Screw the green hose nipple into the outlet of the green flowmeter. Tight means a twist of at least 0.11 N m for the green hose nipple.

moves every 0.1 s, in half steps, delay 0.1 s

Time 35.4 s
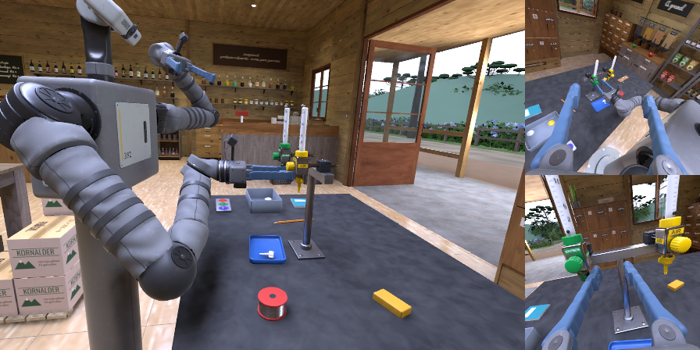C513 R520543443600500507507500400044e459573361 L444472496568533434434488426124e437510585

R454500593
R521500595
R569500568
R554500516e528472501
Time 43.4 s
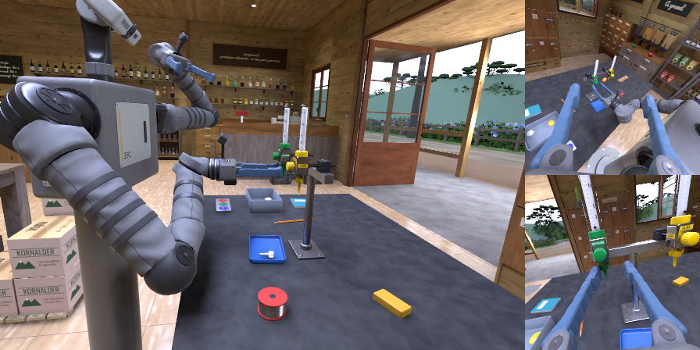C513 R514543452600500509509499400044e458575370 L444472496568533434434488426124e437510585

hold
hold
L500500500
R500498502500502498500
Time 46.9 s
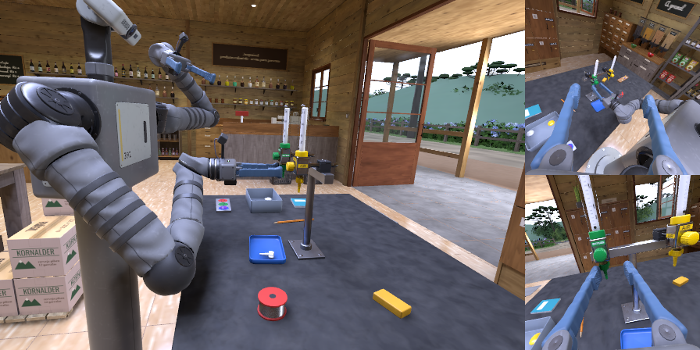C513 R514543452600500509509500400045e458576370 L444472496568533434434488426124e437510585

hold
R502500500
hold
R502500500500502500500
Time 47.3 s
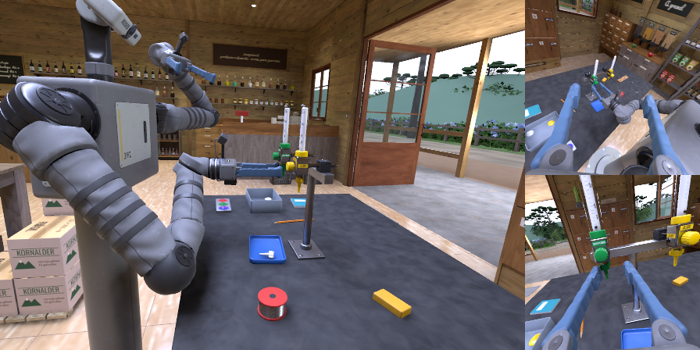C513 R514543452600500508508500400044e458576371 L444472496568533434434488426124e437510585

R501498504
R500498512500504500500
R507498520
R517500530
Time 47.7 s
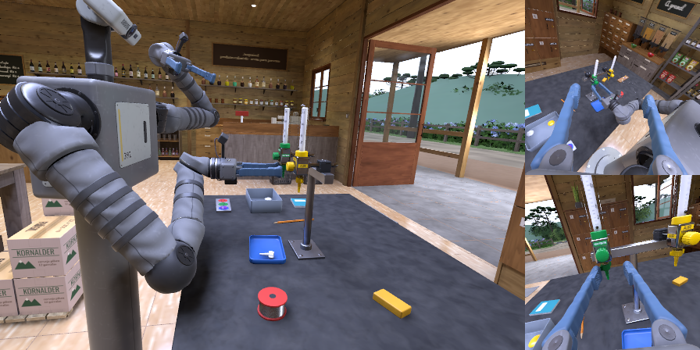C513 R514542454600500506506500400044e458576374 L444472496568533434434488426124e437510585

R526500525
R532500516
R528498505
hold
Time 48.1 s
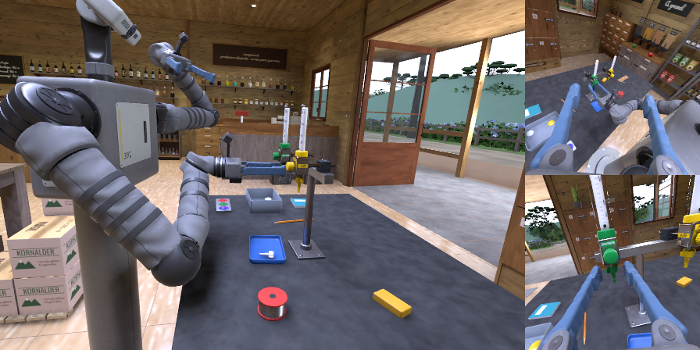C513 R519542457600500506506500400044e459575376 L444472496568533434434488426124e436509585

hold
hold
hold
R500502498
R497502493
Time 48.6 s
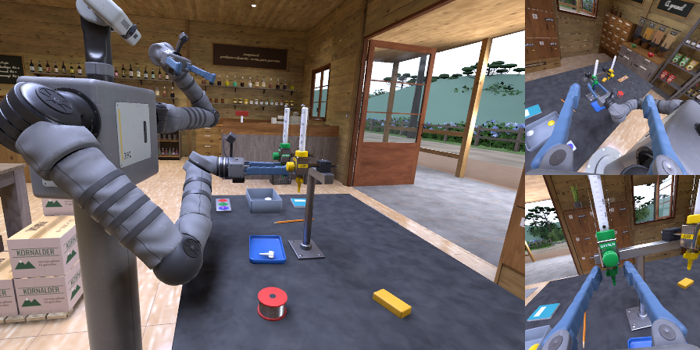C513 R520542457600500506506500400044e460574376 L444472496568533434434488426124e437510585

R496502491
R494502487500498500500
R494502487
R492502488
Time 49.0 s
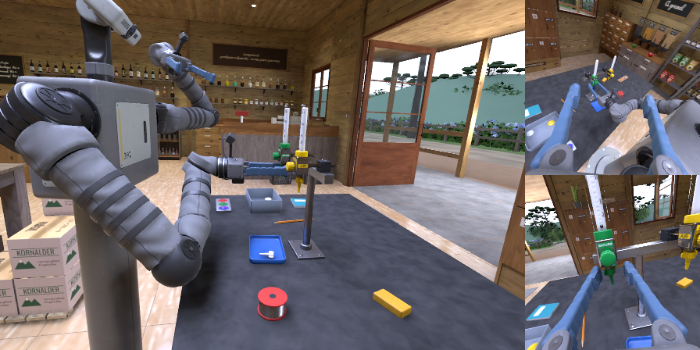C513 R519543455600500506506500400044e459575374 L444472496568533434434488426124e437510585

R492502490
R489500492
R489500492
R487500492
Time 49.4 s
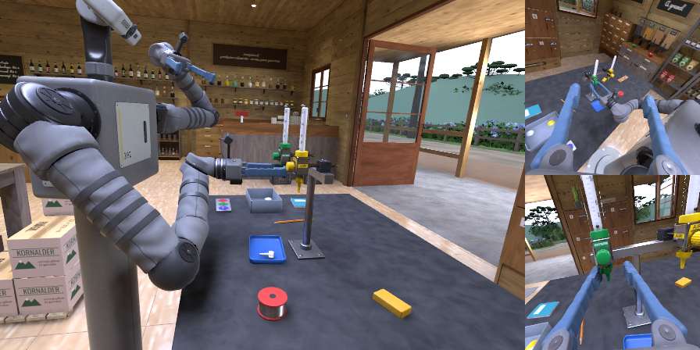C513 R518543454600500507507500400044e459575372 L444472496568533434434488426124e437510585

R487500492
R488500488
R489498484
R494498479
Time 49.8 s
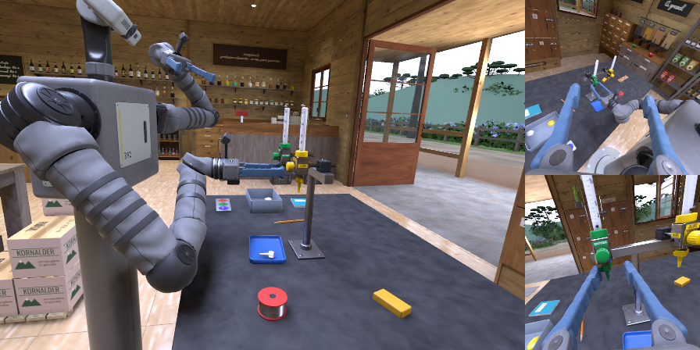C513 R515543453600500508508500400045e458576371 L444472497568533434434488426124e436510585

R498498477
R503498474
R502500500500502500500
R503500505
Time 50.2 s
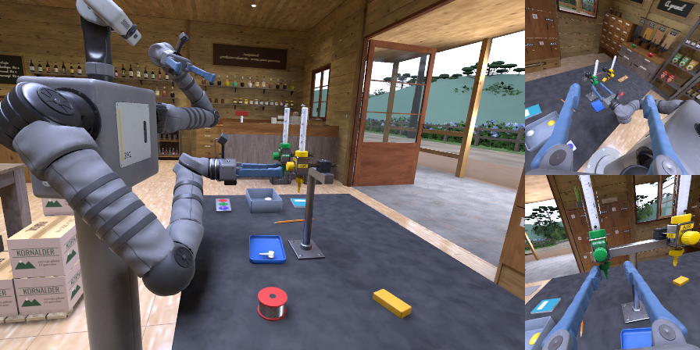C513 R514543451600500509509500400046e457576369 L444472497568533434434488426124e437510585

hold
hold
hold
hold
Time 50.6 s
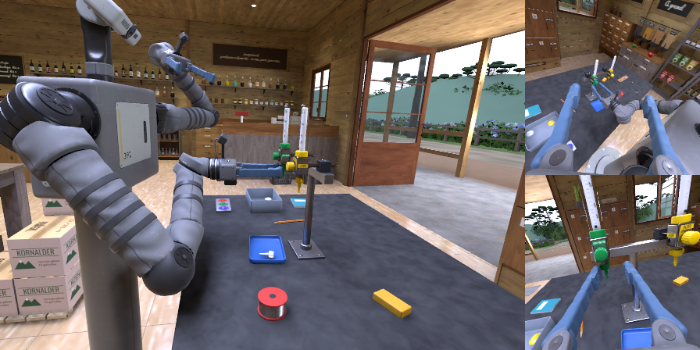C513 R514543452600500508508500400044e457577371 L444472496568533434434488426124e437510585

R501498506500504500500
R501496514500506500500
R510496524
R519498530
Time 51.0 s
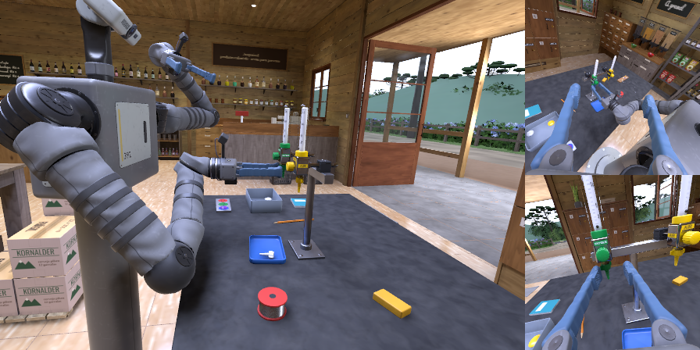C513 R514543454600500506506500400044e457577375 L444472496568533434434488426124e437510585

R529498522
R530500512
R524500502
hold
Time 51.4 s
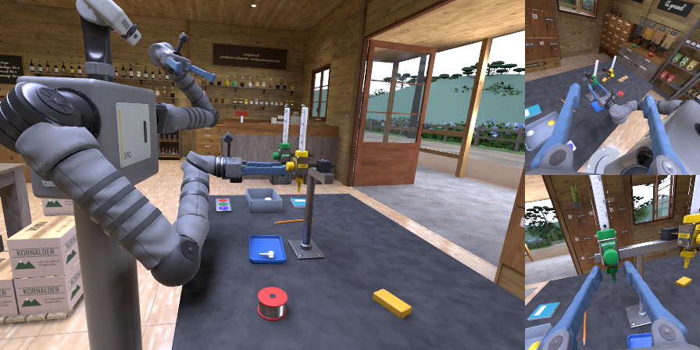C513 R519542457600500505505500400044e459576377 L444472496568533434434488426124e436510585

hold
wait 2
R498500498
R497500493500498500500
R496500489
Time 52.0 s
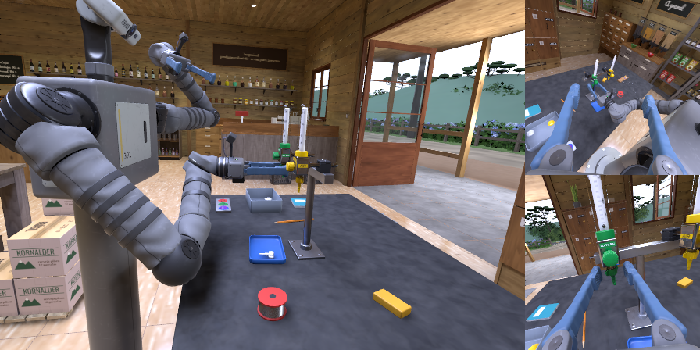C513 R519542457600500505505500400044e459575376 L444472496568533434434488426124e437510585

R496502487500496500500
R494500489
R494500491
R491500492
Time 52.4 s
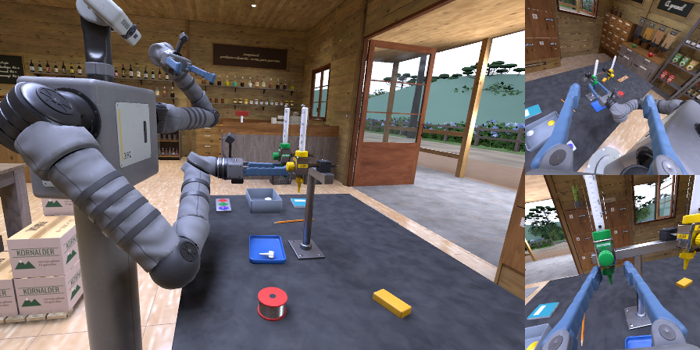C513 R519542455600500507507500400044e459575373 L444472496568533434434488426124e437510585

R489502492
R487500492
R487500492
R490500490
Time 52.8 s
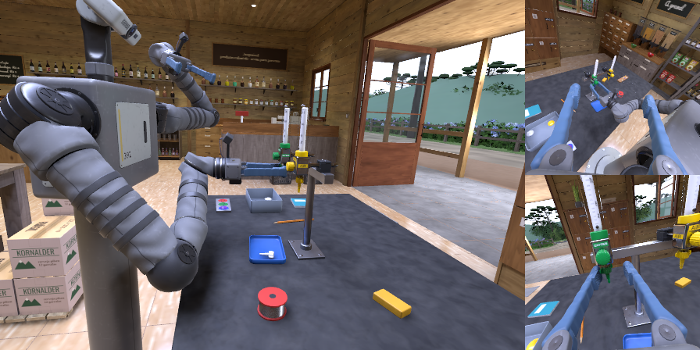C513 R517543453600500508508500400044e458576372 L444472496568533434434488426124e437510585

R490500486
R491500482
R500500500500500500500
R502500500
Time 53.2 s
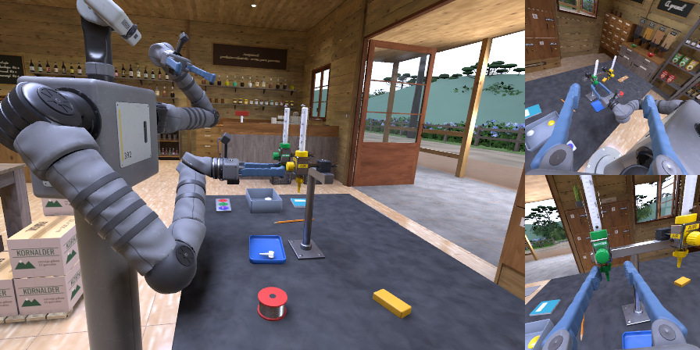C513 R515543453600500508508500400046e457577371 L444472497568533434434488426124e436510585

hold
hold
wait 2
R503500507500506498500
R503500515
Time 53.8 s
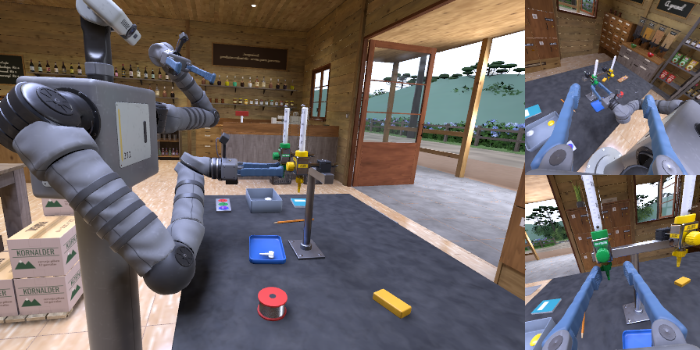C513 R515543453600500509509500400044e457577372 L444472496568533434434488426124e437510585

R508500522500506500500
R512500523
R519500516
R527500507
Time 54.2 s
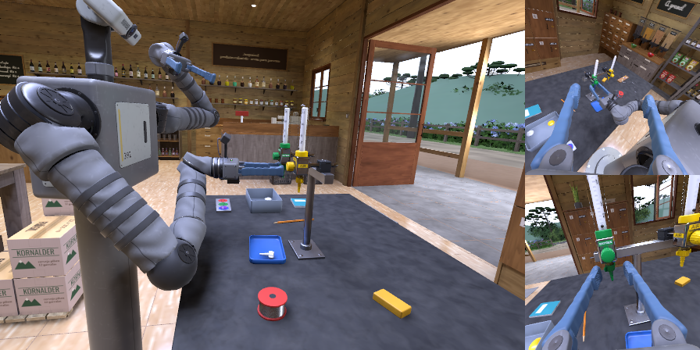C513 R516542456600500506506500400044e458577377 L444472496568533434434488426124e437510585

hold
R514498499
hold
hold
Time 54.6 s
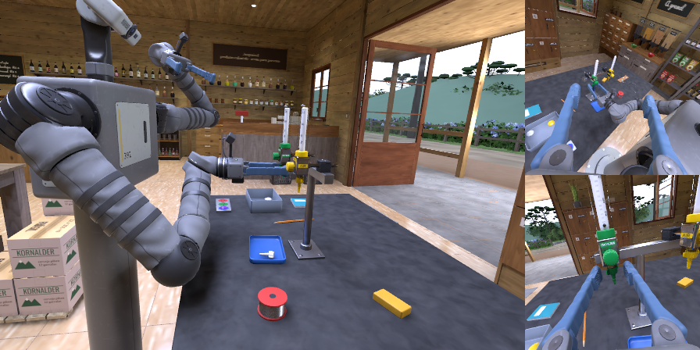C513 R519542457600500506506500400044e459576376 L444472496568533434434488426124e437510585

R500500500
hold
R498500498
R497500493
R496500489
R494502487500498500500
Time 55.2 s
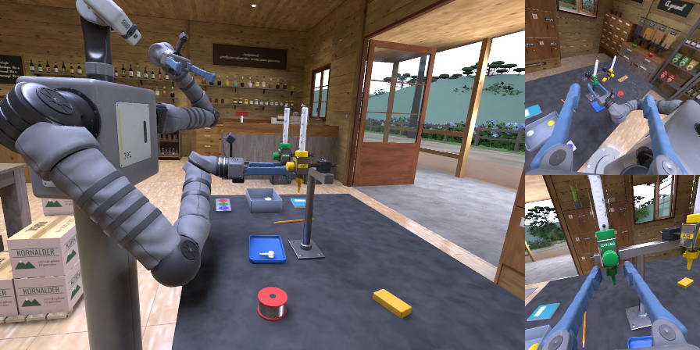C513 R519542456600500506506500400044e459576376 L444472496568533434434488426124e437510585

R494502487
R492500488
R491500492
R489500492
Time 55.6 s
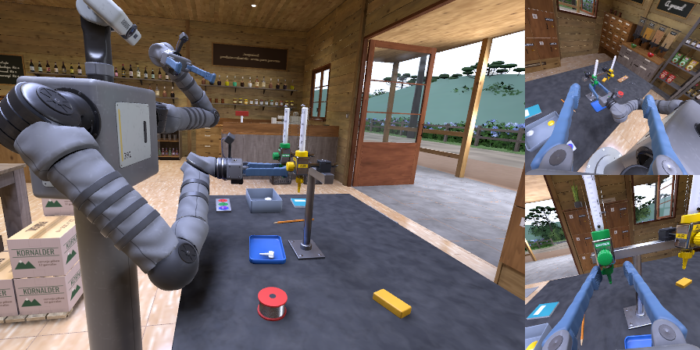C513 R518543454600500507507500400044e458576373 L444472496568533434434488426124e437510585

R487500492
R487500492
R488500490
R488500488
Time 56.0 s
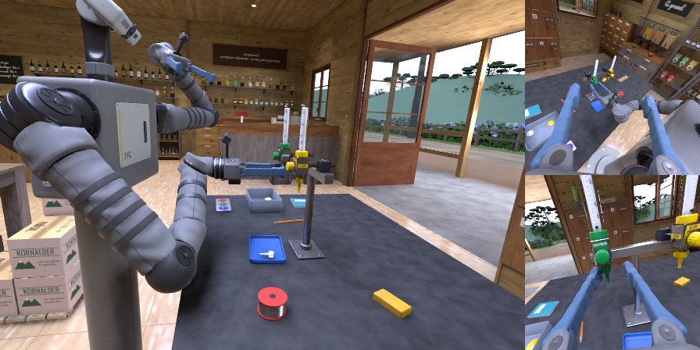C513 R517543453600500507507500400045e457577373 L444472496568533434434488426124e437510585

R486500485
R491500480
R498500477
R504500476
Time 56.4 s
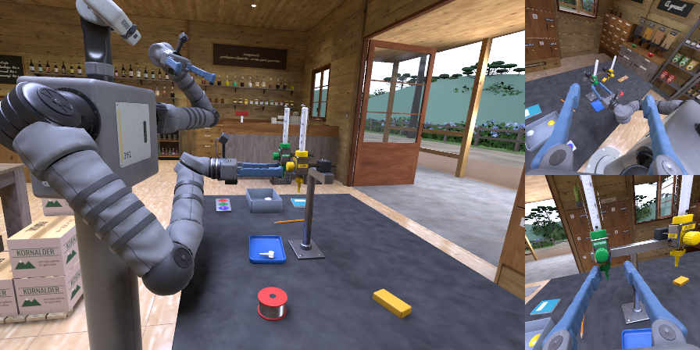C513 R514543452600500508508500400046e456577371 L444472497568533434434488426124e436510585

R502500502500502500500
hold
hold
hold
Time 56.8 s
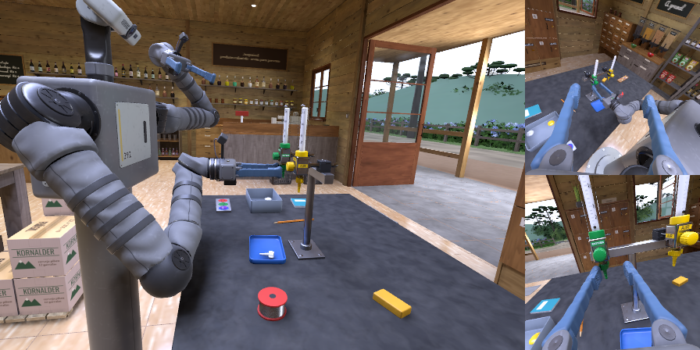C513 R514543452600500508508500400044e456578371 L444472496568533434434488426124e437510585

R504500501
L500500500
R502500502500502500500
R500498510500504500500
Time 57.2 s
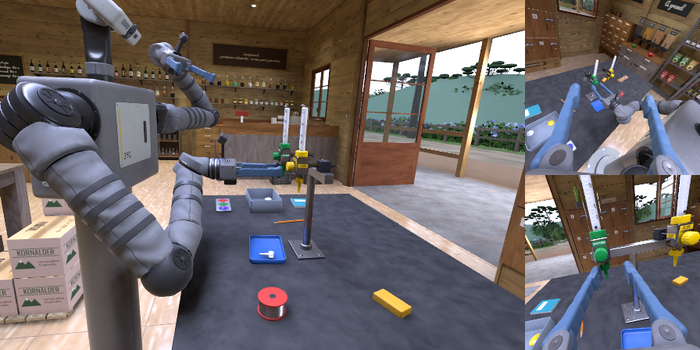C513 R514543452600500508508500400044e456578372 L444472496568533434434488426124e437510585

R505498519
R515500529
R526500527
R533500518
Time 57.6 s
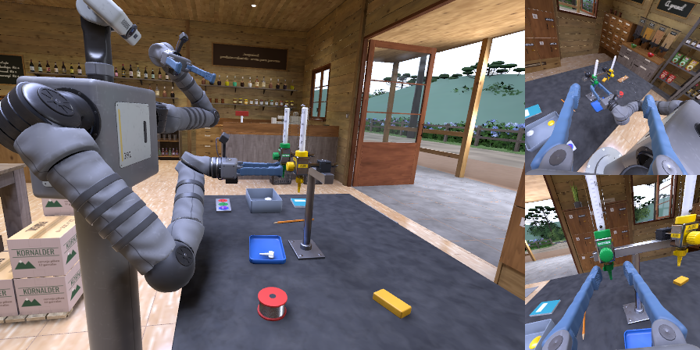C513 R516543456600500506506500400044e457578376 L444472496568533434434488426124e436509585

R529500507
R518500501
R508500499
hold
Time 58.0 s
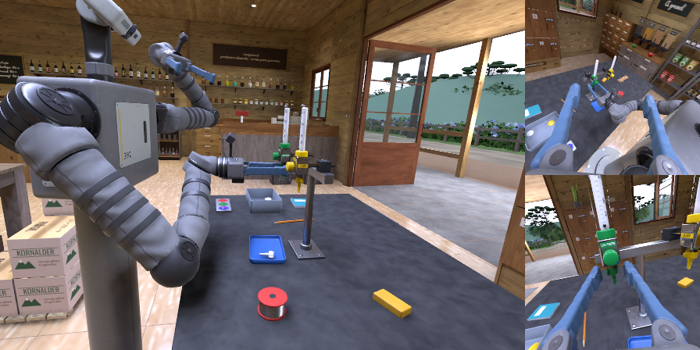C513 R519542457600500506506500400044e458576377 L444472496568533434434488426124e436510585

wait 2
R500500498
R497500493
R496500489
R494500487
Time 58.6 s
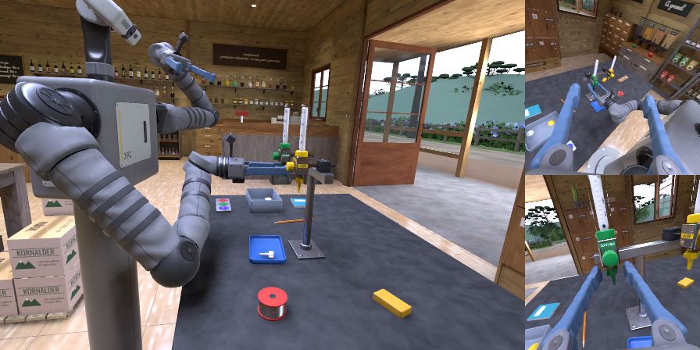C513 R519542456600500506506500400044e458576376 L444472496568533434434488426124e437510585

R494500487500498498500
R494500489
R492502490
R489500492500500500500
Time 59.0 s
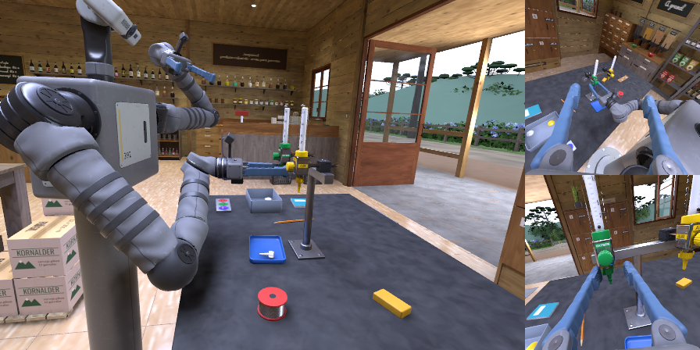C513 R518542454600499507507500400044e458576373 L444472496568533434434488426124e437510585

R487502492
R487500492
R490500490
R490500488
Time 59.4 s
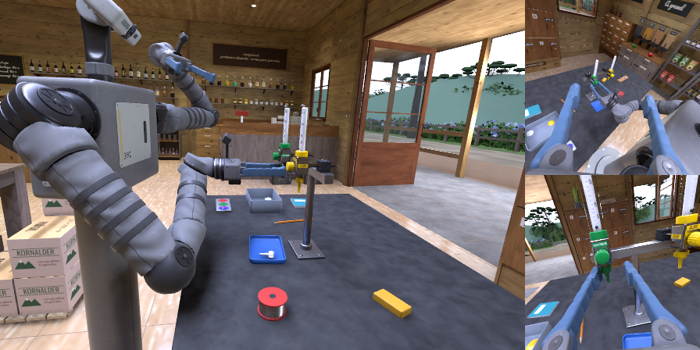C513 R517543453600499507507500400045e457577372 L444472496568533434434488426124e437510585

R486500485
R500500500
hold
hold
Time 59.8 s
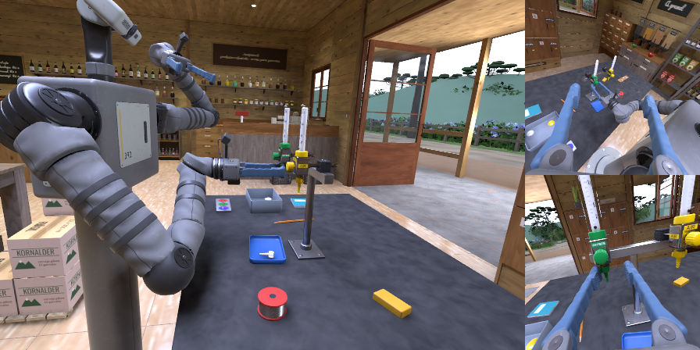C513 R516543453600500507507500400045e457577373 L444472496568533434434488426124e437510585

hold
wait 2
R500500500
R497500495
R495500493
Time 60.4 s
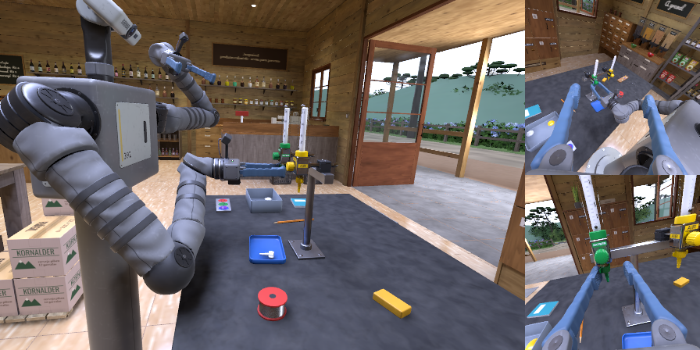C513 R517543453600499507507500400044e457577372 L444472496568533434434488426124e437510585

R492500490
R492500490
hold
hold
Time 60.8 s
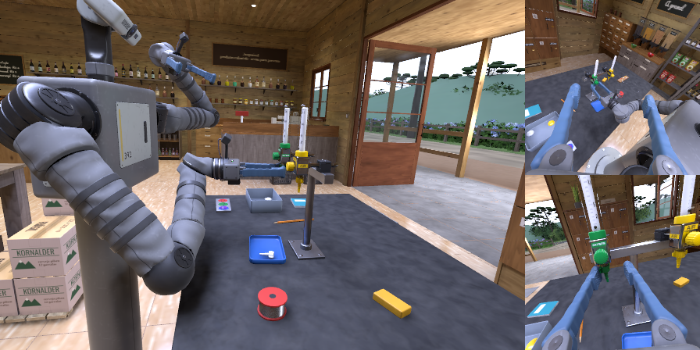C513 R517543453600500507507500400046e456577372 L444472497568533434434488426124e436510585

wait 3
R494498509
R492496523
R473496524
R450498515500498500511
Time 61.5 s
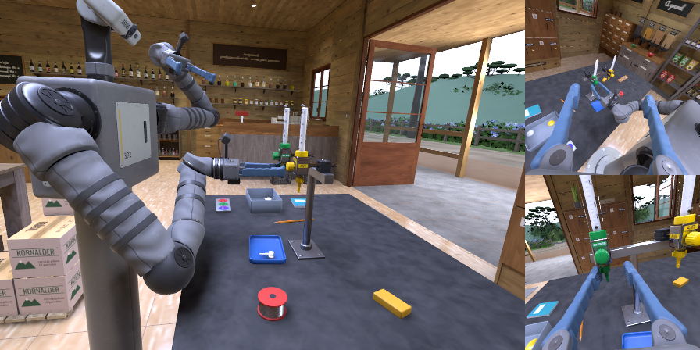C513 R516542454600499506506500400044e456578375 L444472496568533434434488426124e437510585

R430500503
R418502495500500500536
R415502497
R420500495500500500539
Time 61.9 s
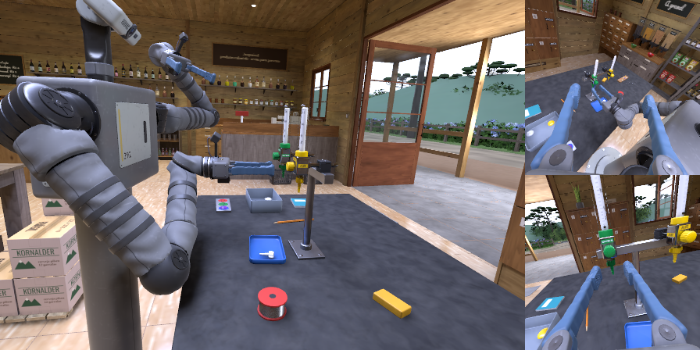C513 R505542455600500507507500400062e450583378 L444472496568533434434488426124e437510585

R434500496
R450500495
R472500497
R486500499
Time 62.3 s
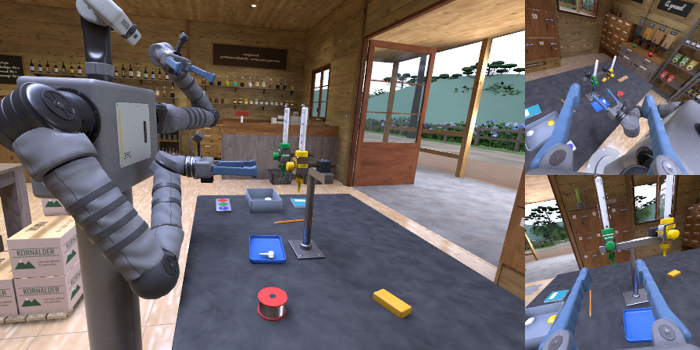C513 R495542454600500507507499400090e445586380 L444472496568533434434488426124e437510585

hold
hold
hold
hold
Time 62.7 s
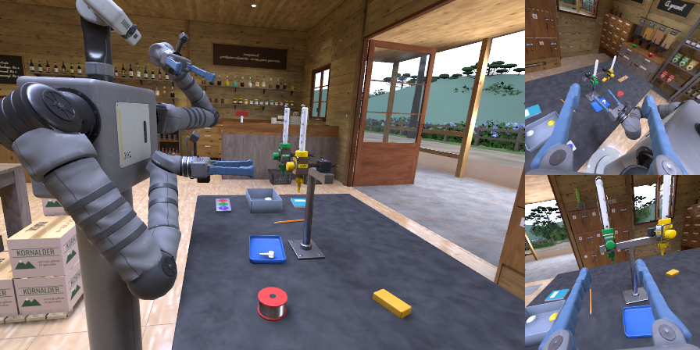C513 R494542454600500507507499400090e445587380 L444472496568533434434488426124e437510585

hold
hold
hold
hold
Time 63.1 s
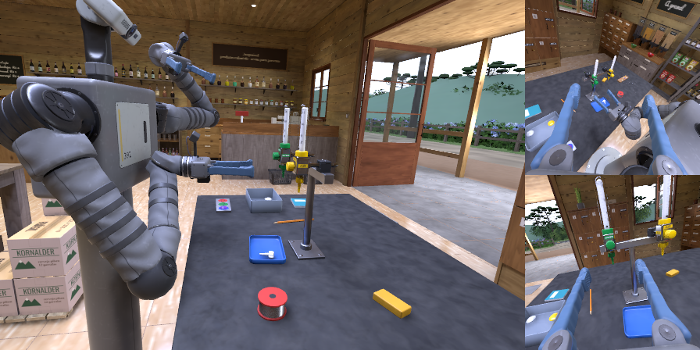C513 R494542454600500507507499400090e445587380 L444472496568533434434488426124e437510585

hold
hold
hold
hold
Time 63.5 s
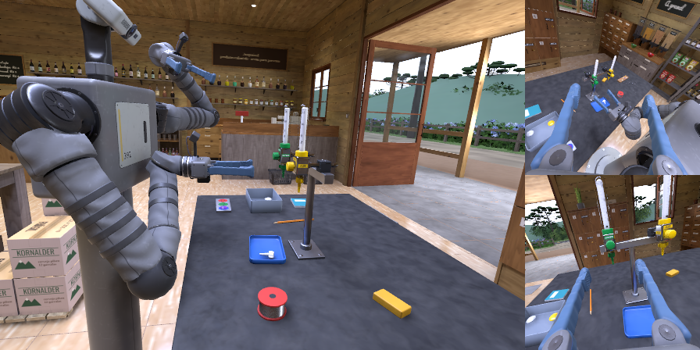C513 R494542454600500507507500400090e445587380 L444472496568533434434488426124e437510585

done
